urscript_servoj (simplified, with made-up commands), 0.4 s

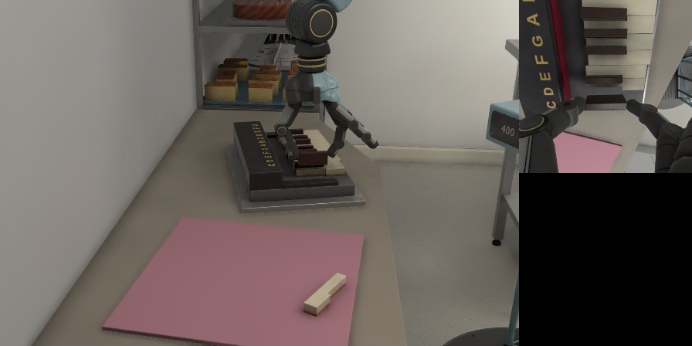R joints 75 36 50 123 -42 43 -158, 492 -294 111, -4 2 -100, -95 31 4, 61, tips 0 -42 175, 30 126 156, 0 42 179, -30 127 155. Torso joints 489. Base. Camera 1117 880 610, -36 -85 -39, -92 39 0
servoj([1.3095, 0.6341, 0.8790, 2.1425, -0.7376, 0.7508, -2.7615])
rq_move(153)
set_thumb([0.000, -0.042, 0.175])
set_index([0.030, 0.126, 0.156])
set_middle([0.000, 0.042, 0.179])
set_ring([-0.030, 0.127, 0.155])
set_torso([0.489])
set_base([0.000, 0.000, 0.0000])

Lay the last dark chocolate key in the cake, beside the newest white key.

servoj([1.2680, 0.6796, 0.8542, 2.0942, -0.7372, 0.8198, -2.7689])
rq_move(178)
set_thumb([0.000, -0.037, 0.175])
set_middle([0.000, 0.037, 0.178])
set_base([0.000, 0.000, -0.0006])
